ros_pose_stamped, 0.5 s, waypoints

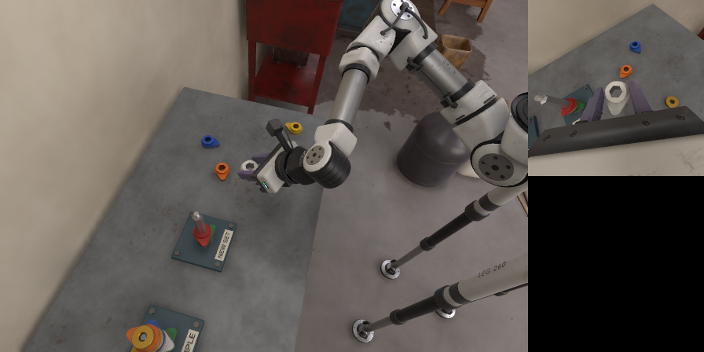R 685 280 172, 74 0 -67, 0 -100 0, 43. Base. Camera 448 601 753, 29 -46 -84, -82 -58 4
pose: {position: {x: 0.6851, y: 0.2802, z: 0.1718}, orientation: {x: 0.915, y: 0.001, z: 0.404, w: 0.002}}
gripper: {position: 0.0432}
base: {forward: 0.0000, left: 0.0000, turn_left: 0.000}

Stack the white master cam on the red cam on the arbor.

pose: {position: {x: 0.7053, y: 0.4328, z: 0.1938}, orientation: {x: 0.878, y: 0.257, z: 0.389, w: -0.110}}
gripper: {position: 0.0333}
base: {forward: -0.0002, left: 0.0001, turn_left: 0.000}
